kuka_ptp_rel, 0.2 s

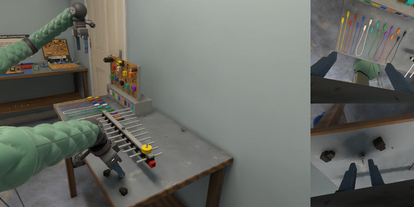R joints 110 51 -124 128 -116 51 58, 670 -160 45, 39 22 -90, -49 87 0, 27. L joints 129 88 -97 122 109 -116 66, 491 534 368, 0 0 -100, 47 -88 0, 110. Torso joints 550. Camera 675 -833 577, 17 91 -38, 98 -17 3

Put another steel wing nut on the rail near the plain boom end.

; hold
